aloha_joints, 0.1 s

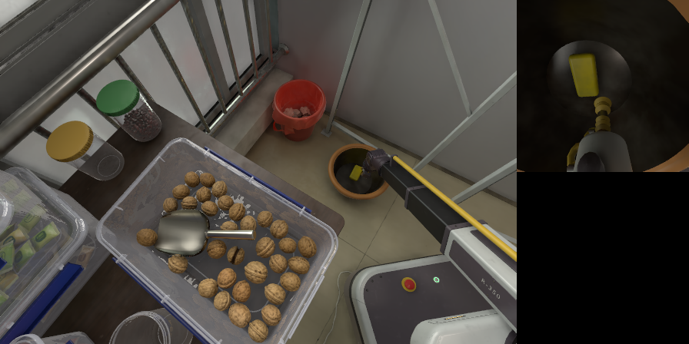R joints 0 53 166 163 0 -53 31, 700 -1 79, 0 0 -100, -52 -86 0, 40. Torso joints 255. Camera 293 472 1279, 40 3 -91, -16 -98 -10
[0.001, 0.932, 0.166, 0.163, -0.001, -0.930, 0.544, 1.00, 0.255]

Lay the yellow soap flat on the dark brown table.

[0.000, 0.935, 0.167, 0.164, 0.000, -0.932, 0.545, 1.00, 0.255]
